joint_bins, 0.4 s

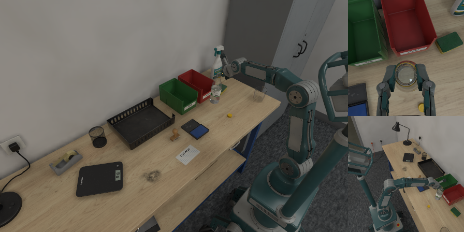R joints 15 12 91 0 32 0, 613 -161 267, 68 -18 -71, -26 -97 0, 26. Base. Camera 10 858 996, 51 -53 -68, -72 -69 0

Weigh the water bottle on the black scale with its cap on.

97 117 136 125 131 131 4 128 128 128
